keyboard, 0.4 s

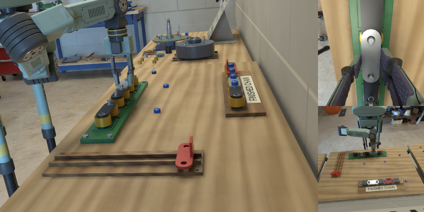R -149 306 1158, 0 100 0, 99 0 -14, 34. Base. Camera 380, -3 33 94, 100 9 0

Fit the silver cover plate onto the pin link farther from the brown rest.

> z12
